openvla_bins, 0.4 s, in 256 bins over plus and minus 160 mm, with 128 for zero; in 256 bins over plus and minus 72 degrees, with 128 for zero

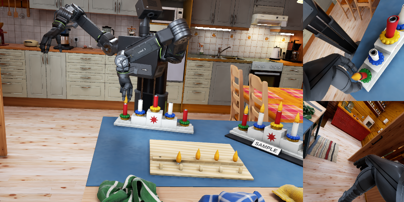R -491 -252 1336, -7 96 27, -42 22 -88, 81, tips 13 -10 103, 18 89 104, 3 90 105, -11 90 102, -24 88 86. L -129 -9 1323, -19 98 -10, -29 -15 -94, 29, tips 13 -18 104, 20 -60 105, 5 -59 105, -8 -35 52, -18 -33 48. Base. Camera 480, 7 -96 -26

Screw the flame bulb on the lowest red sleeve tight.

128 128 128 128 128 128 255 128 128 128 128 128 128 128 128 128 128 128 128 128 128 128 126 128 126 133 45 106 90 128 128 128 128 128 128 129 127 129 128 129 129 128 128 129 128 128 128
